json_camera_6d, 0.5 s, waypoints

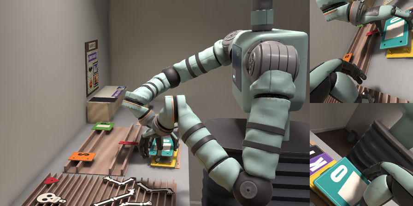R 30 161 1237, 3 94 33, 99 2 -15, 81, tips 13 -11 103, 17 84 105, 3 85 105. L -11 168 1041, -3 97 25, 73 19 -65, 32, tips 13 -17 104, 20 -62 105, 6 -62 105. Base. Camera 505, 2 -97 -25
{"right": {"position": [0.030, 0.161, 1.237], "rotation": [0.148, -0.332, 0.932, 0.989, 0.021, -0.149], "gripper": 0.081, "thumb": [0.013, -0.011, 0.103], "index": [0.017, 0.084, 0.105], "middle": [0.003, 0.085, 0.105]}, "left": {"position": [-0.011, 0.168, 1.041], "rotation": [0.680, -0.161, 0.715, 0.732, 0.187, -0.655], "gripper": 0.032, "thumb": [0.013, -0.017, 0.104], "index": [0.020, -0.062, 0.105], "middle": [0.006, -0.062, 0.105]}, "base": [0.000, 0.000, 0.000]}

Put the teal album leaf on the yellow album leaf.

{"right": {"position": [0.037, 0.173, 1.225], "rotation": [0.139, -0.307, 0.941, 0.990, 0.032, -0.136], "gripper": 0.068, "thumb": [0.013, -0.007, 0.104], "index": [0.017, 0.082, 0.106], "middle": [0.003, 0.084, 0.105]}, "left": {"position": [-0.011, 0.168, 1.041], "rotation": [0.680, -0.161, 0.715, 0.732, 0.186, -0.655], "gripper": 0.032, "thumb": [0.013, -0.017, 0.105], "index": [0.020, -0.062, 0.105], "middle": [0.005, -0.062, 0.105]}, "base": [0.000, 0.000, 0.000]}
